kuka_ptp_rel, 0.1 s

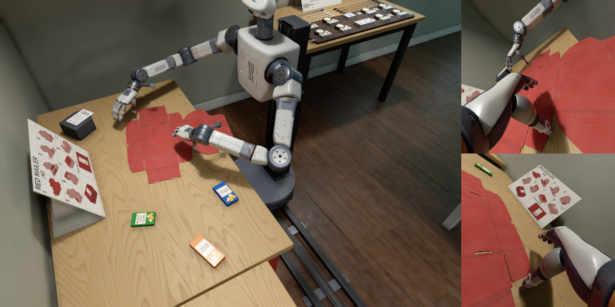R joints 48 46 -47 77 85 -38 -28, 698 -255 52, 30 22 -93, 75 55 37, 96, tips 15 -12 123, 21 106 124, 4 106 125, -13 107 122, -28 104 102. L joints 39 44 -49 108 85 -52 -34, 494 67 47, 8 -30 -95, -25 92 -31, 96, tips 15 12 123, 21 -106 124, 4 -106 125, -13 -107 122, -28 -104 102. Torso joints 643. Base. Camera 803 1123 1041, -32 -63 -71, -88 47 -1

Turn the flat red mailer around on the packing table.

R: PTP_REL {A1 -0.26, A2 -0.11, A3 0.04, A4 -0.19, A5 0.13, A6 0.21, A7 -0.37}
L: PTP_REL {A1 -0.32, A2 -0.05, A3 -0.06, A4 -0.24, A5 -0.01, A6 0.24, A7 -0.44}
